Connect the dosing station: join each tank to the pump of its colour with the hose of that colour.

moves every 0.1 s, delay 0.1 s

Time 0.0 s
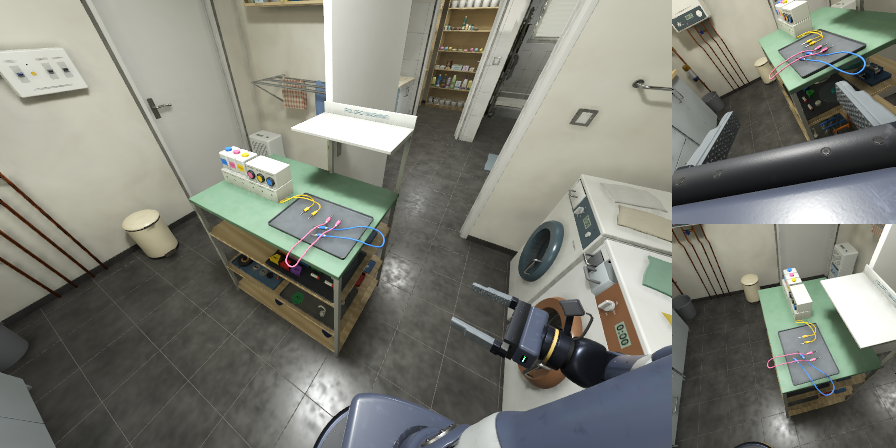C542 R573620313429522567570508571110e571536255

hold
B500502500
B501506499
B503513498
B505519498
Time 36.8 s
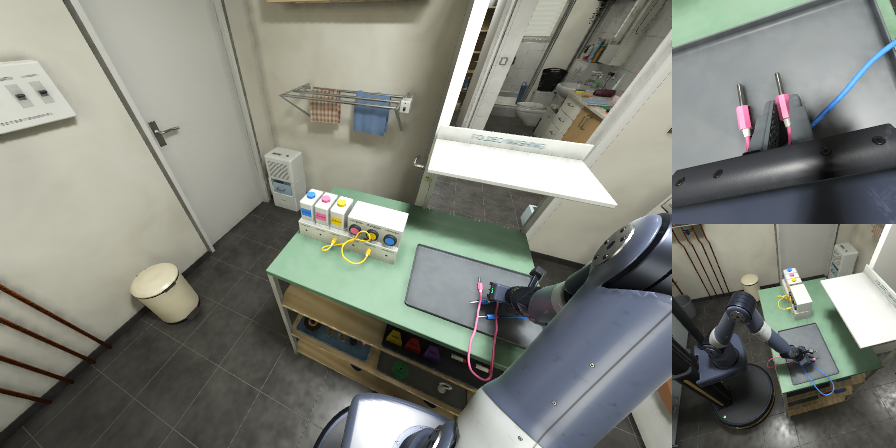C542 R634670350524575562593500463015e590552284

R496472506501503496500
R492464513501506495500
R486462523501509495500
R482464532501511495500
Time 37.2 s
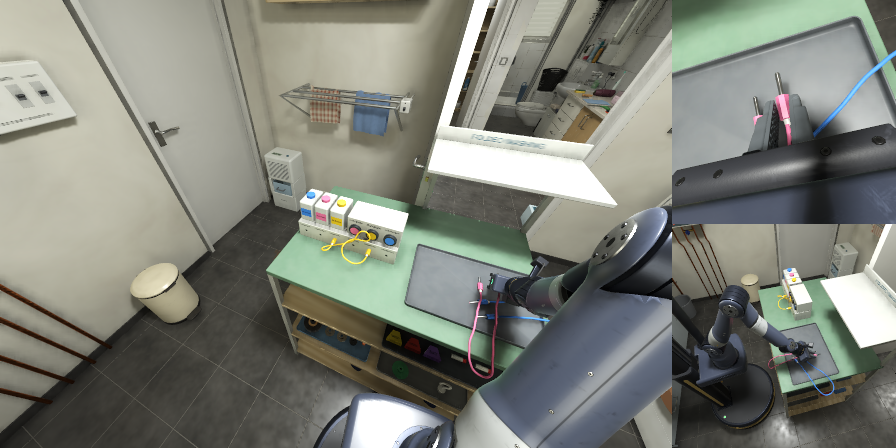C542 R632659353531572561591496459015e582547281

R479466536501512496500
R477466537502513498500
R478468536503513499500
R477467536504514500500
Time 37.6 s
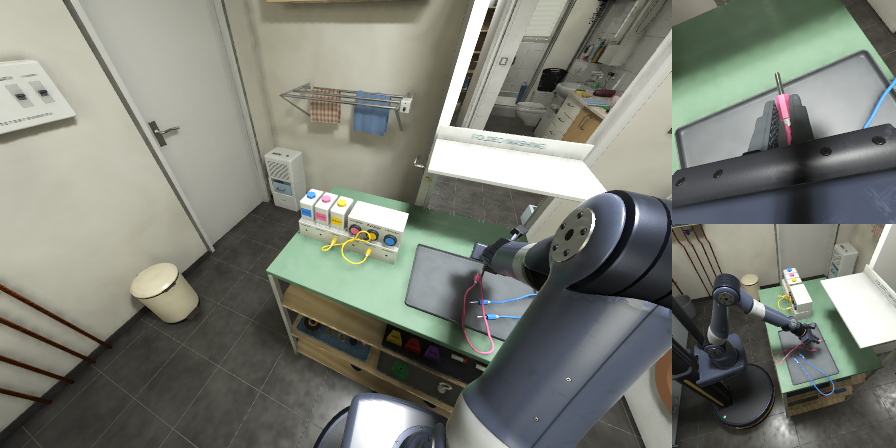C542 R624644368546569556582492443015e569543282

R476469534505514502500
R472470531505514503500
R464473525504513504500
R457479514503510505500
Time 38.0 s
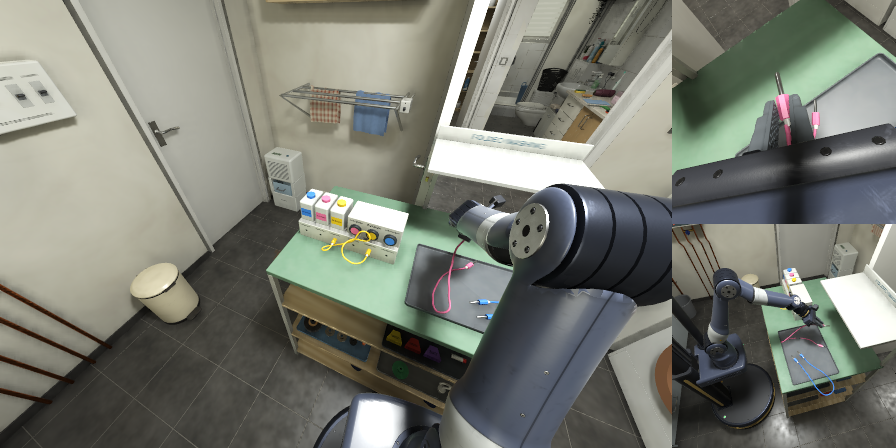C542 R610629385556567548566499425015e559543287

R452488498502506504500
R452499484501502503500
R455508473500501502500
R459513466498501502500
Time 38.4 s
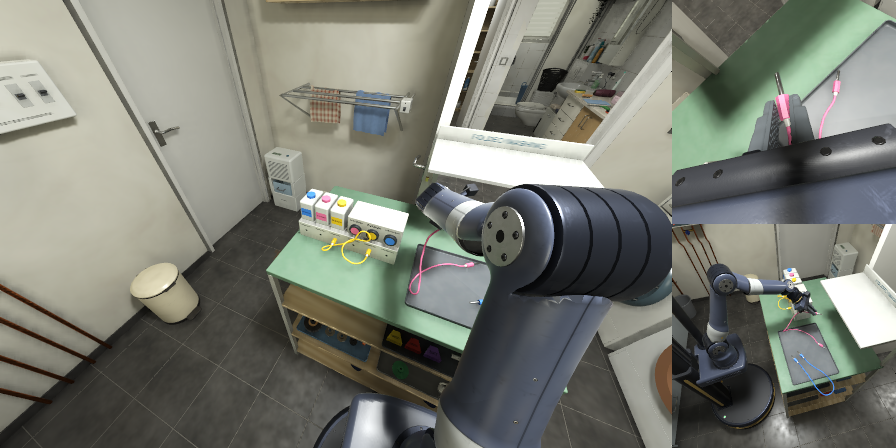C542 R589626382557569545560504420015e551540282

R462515465498500502500
R463516465498499501500
R462517469498498501500
R461517474497497500500
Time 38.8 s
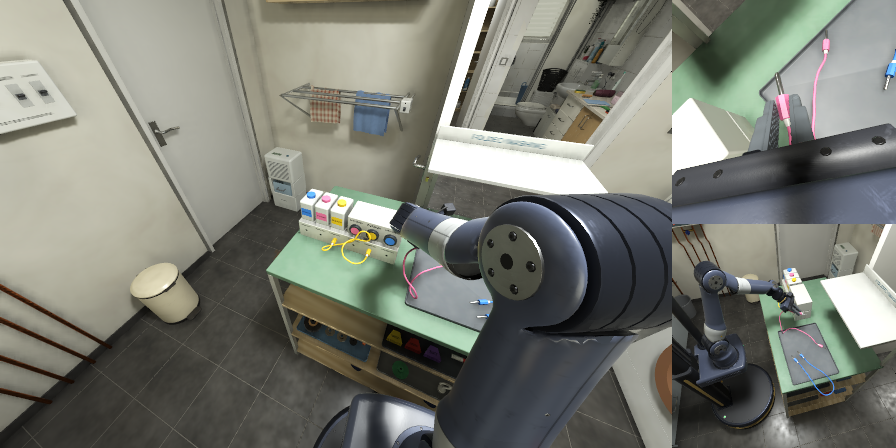C542 R574631369556570544560503420015e547538276

R460517481498496500500
R460517488498493500500
R459517494498490499500
R459516500498487499500
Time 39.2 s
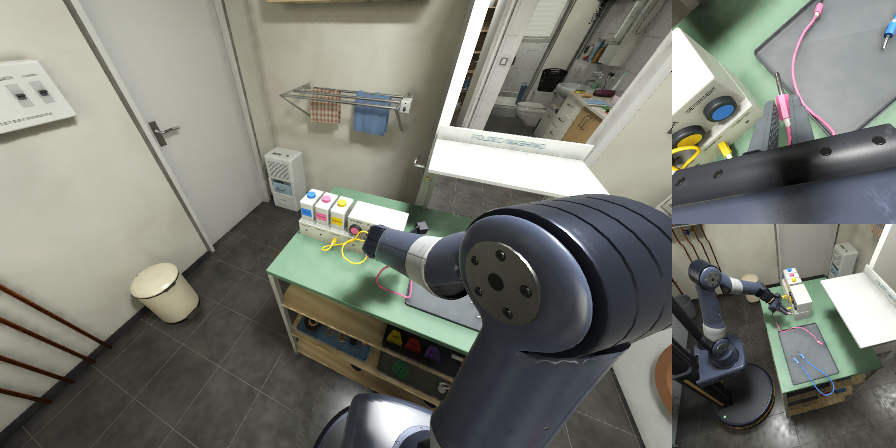C542 R554639360553571547566500425015e540538275

R459516507499485500500
R460515512500486501500
R460514517500487501500
R461513520500487501500
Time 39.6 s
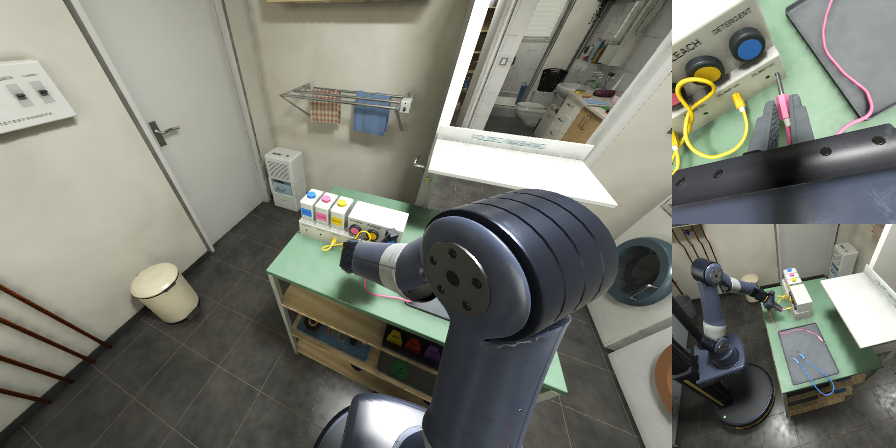C542 R538646363544571555579498439015e535540279

R462513520501488501500
R463513520502489502500
R465516522501490502500
R472518522501492501500
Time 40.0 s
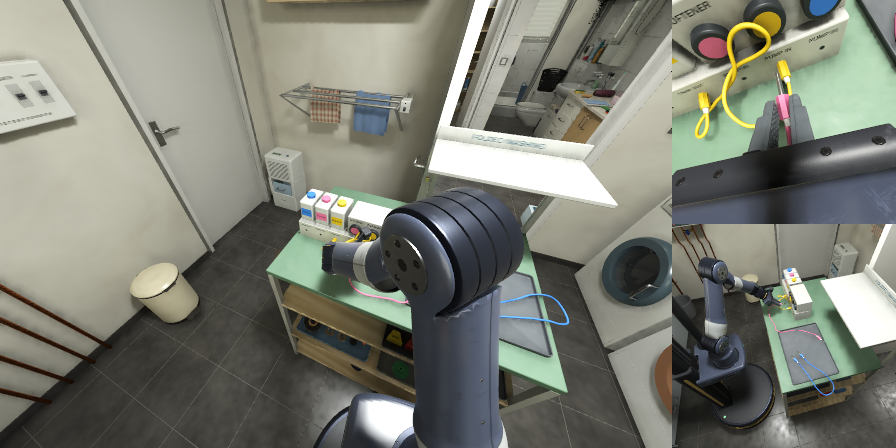C542 R521652371533571562589500454015e528545286

R483519519500495501500
R494518515
R501514510499500500500
R503508506
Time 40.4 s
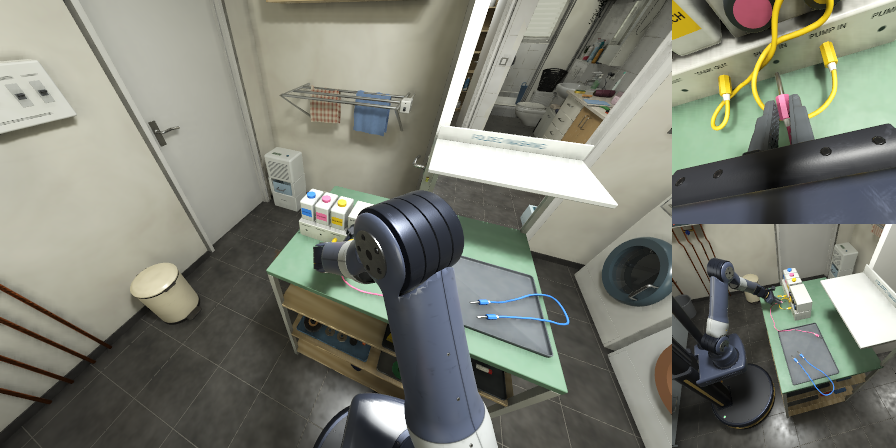C542 R512660380527572564592501461015e523552295

R503503502500501500500
hold
hold
R500499499
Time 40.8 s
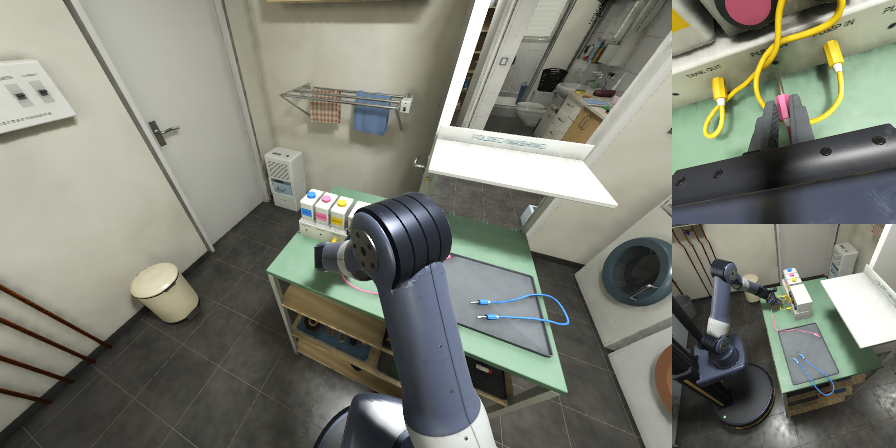C542 R513663382528572564592500460015e522554297

hold
hold
R501499499
R502499499
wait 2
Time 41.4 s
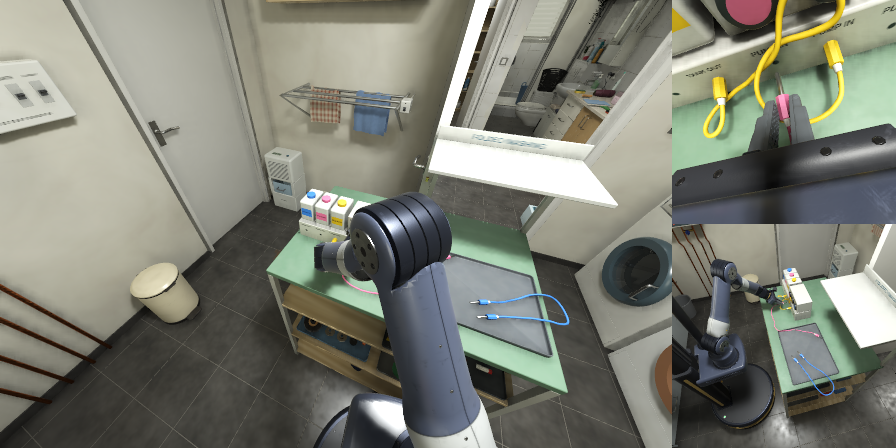C542 R513663382528572564592500460015e522554297

hold
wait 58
R501499500
R502498502498500501500
R503498503497500501500
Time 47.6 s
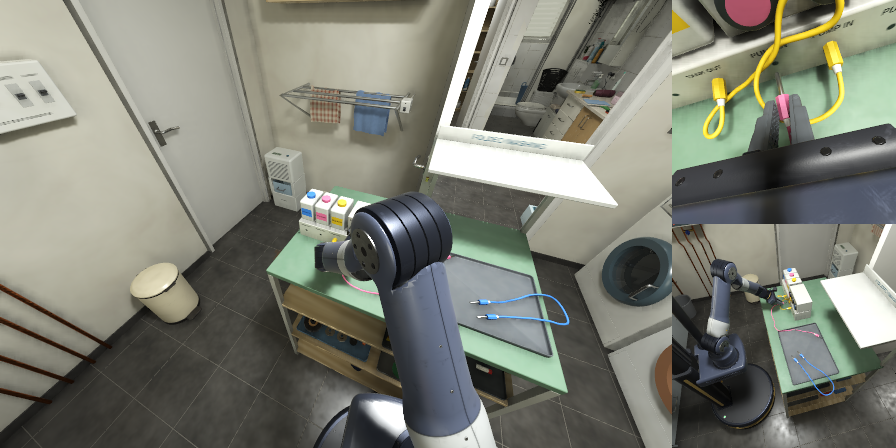C542 R513663382528572563592500460015e522554297

R503498504498500501500
R503498504498500501500
R503499504499500501500
R503499504
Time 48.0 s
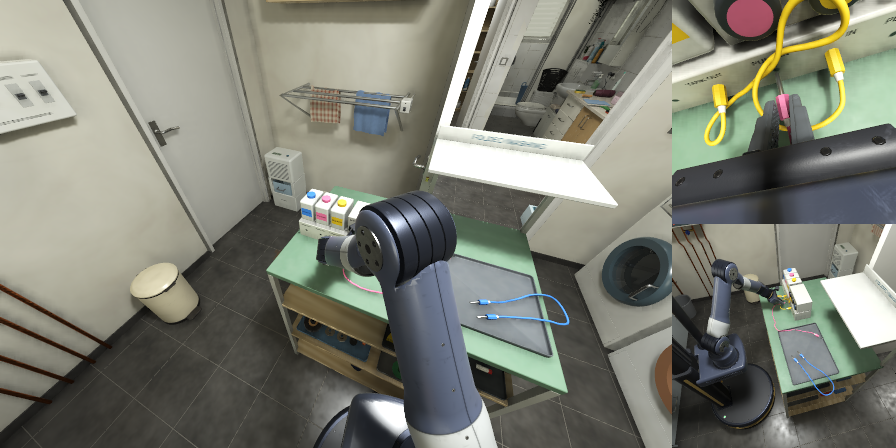C542 R514662384527575560592500460015e524554298

R503499504
R503499505
R503499505
R503499504
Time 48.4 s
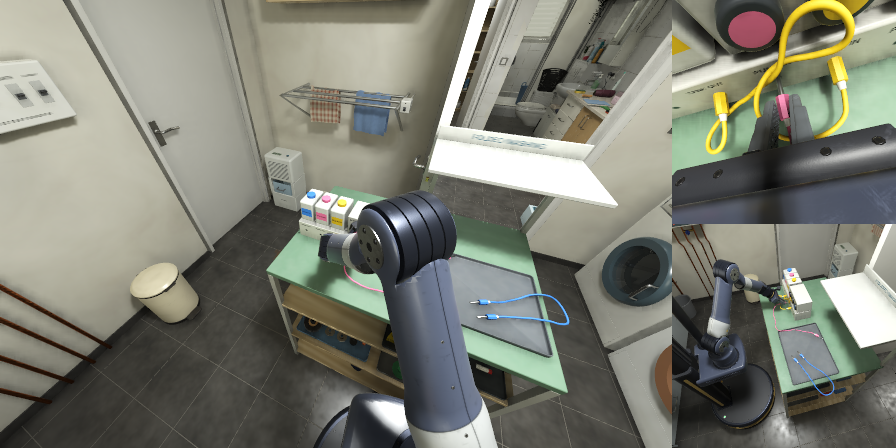C542 R515662386527575561592500460015e524555299

R503499504
R503499505
R504499506
R504499507
